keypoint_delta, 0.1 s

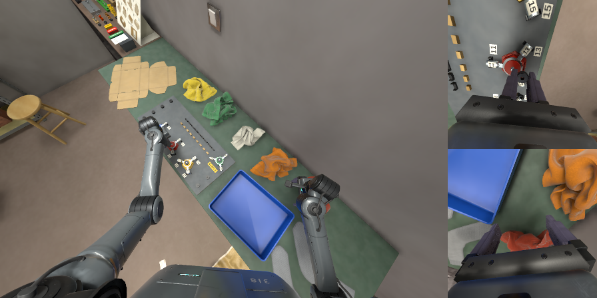R 339 726 62, 0 100 0, 7 0 100, 94. L -333 792 340, 0 100 0, -79 0 -62, 23. Base. Camera 869, 0 93 36, 100 0 0

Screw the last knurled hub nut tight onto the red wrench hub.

R500500500 L507500504525500508475500492 B500500500
